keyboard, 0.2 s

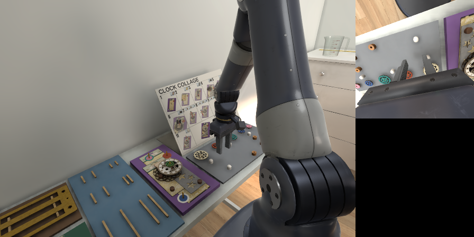R 143 463 632, -1 100 -1, -77 -1 -64, 40. Base. Camera 537, -3 46 89, 100 7 0

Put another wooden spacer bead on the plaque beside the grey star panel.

> d49 f7 w13
